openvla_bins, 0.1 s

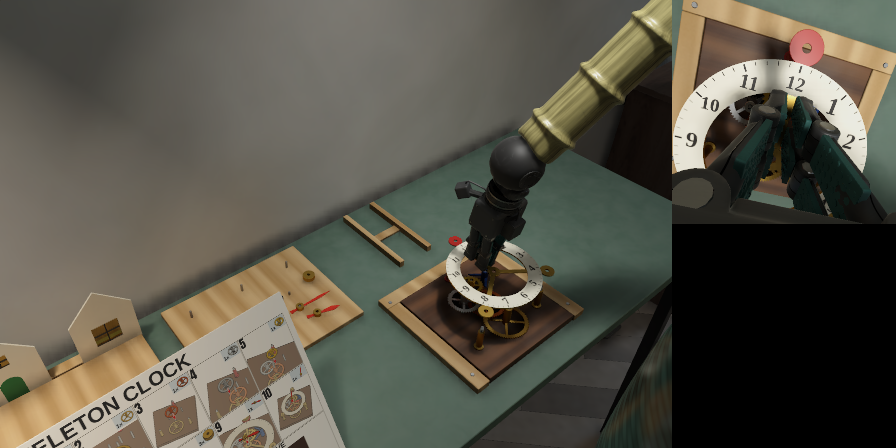R 271 57 1143, -8 67 74, 80 -40 44, 8. Base. Camera 918, -3 -77 -64

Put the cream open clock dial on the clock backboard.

128 131 131 127 127 127 17 128 128 128
